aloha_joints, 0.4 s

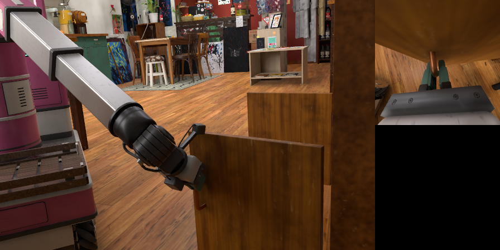R joints -25 63 250 252 47 -75 -114, 715 496 311, -36 61 -71, 86 51 0, 10. Camera 1454 219 642, -92 33 -23, 36 93 -8
[-0.429, 1.093, 0.250, 0.252, 0.817, -1.314, -1.993, 0.11]

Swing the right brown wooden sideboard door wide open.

[-0.359, 1.121, 0.281, 0.283, 0.685, -1.551, -2.207, 0.00]
